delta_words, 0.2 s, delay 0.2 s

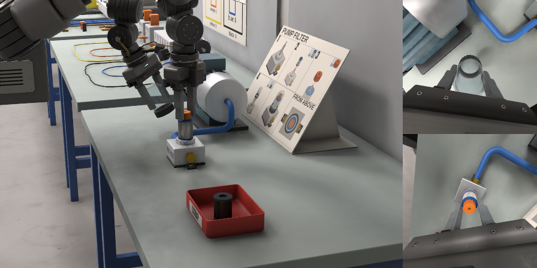R -43 468 1591, 0 100 0, 60 0 80, 36. L -126 504 1843, 44 90 -1, -53 25 -81, 57. Base. Camera 596, 0 31 95, 100 1 0

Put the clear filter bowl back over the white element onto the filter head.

R right 0 tipaway 0 close 36 L right 0 close 10 B500500500
